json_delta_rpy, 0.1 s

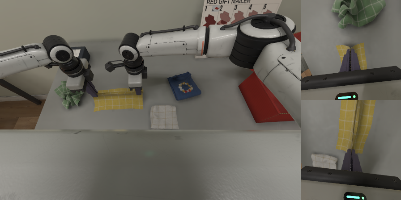R 447 58 64, 2 0 -100, 100 6 2, 3. L 434 270 64, 1 0 -100, 100 6 1, 3. Base. Head 0 62. Camera 134 0 566, 47 0 -88, 0 -100 0

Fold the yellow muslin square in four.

{"right": {"position": {"x": 2.6, "y": -0.9, "z": 9.7}, "rotation": {"roll": 0.0, "pitch": -0.4, "yaw": 0.0}, "grip": 0.04}, "left": {"position": {"x": 2.5, "y": -0.7, "z": 10.3}, "rotation": {"roll": 0.0, "pitch": -0.3, "yaw": 0.0}, "grip": 0.04}}
